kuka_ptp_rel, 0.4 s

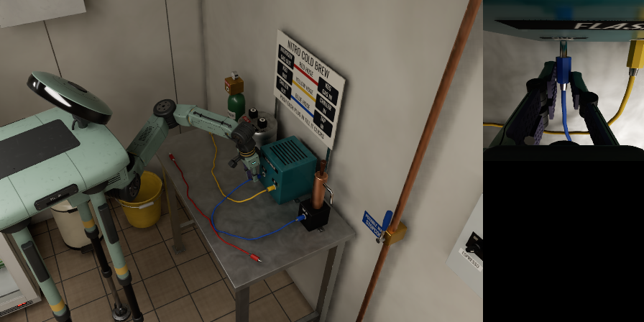R joints -34 101 80 108 -93 -91 -64, 708 -180 82, 20 -4 -98, -19 -98 0, 17. Torso joints 578. Base. Camera -150 -1153 1328, 47 58 -67, 78 -63 0

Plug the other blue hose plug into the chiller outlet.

PTP_REL {A1 0.87, A2 -0.21, A3 0.31, A4 -1.98, A5 0.38, A6 -0.05, A7 1.18}
GRIP(7.7)
